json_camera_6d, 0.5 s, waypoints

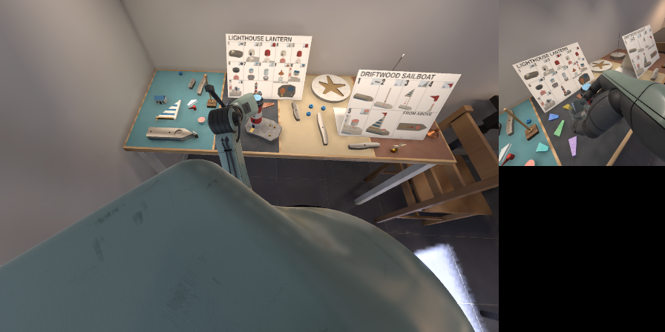R -51 -245 762, -34 -21 92, 87 -44 22, 26, tips 20 24 148, 20 86 150, 8 54 76, -13 52 68. Base. Head 53 63. Camera 788, 0 -46 -89
{"arm": {"position": [-0.051, -0.245, 0.762], "rotation": [-0.354, -0.875, -0.330, 0.871, -0.438, 0.225], "gripper": 0.026, "thumb": [0.020, 0.024, 0.148], "index": [0.020, 0.086, 0.150], "middle": [0.008, 0.054, 0.076], "ring": [-0.013, 0.052, 0.068]}, "base": [0.000, 0.000, 0.000], "head": [0.925, 1.095]}

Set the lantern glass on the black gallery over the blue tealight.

{"arm": {"position": [0.068, -0.252, 0.719], "rotation": [-0.292, -0.904, -0.312, 0.917, -0.357, 0.178], "gripper": 0.011, "thumb": [0.020, 0.035, 0.146], "index": [0.021, 0.076, 0.148], "middle": [0.008, 0.054, 0.076], "ring": [-0.013, 0.051, 0.068]}, "base": [0.000, 0.000, 0.000], "head": [0.925, 1.095]}
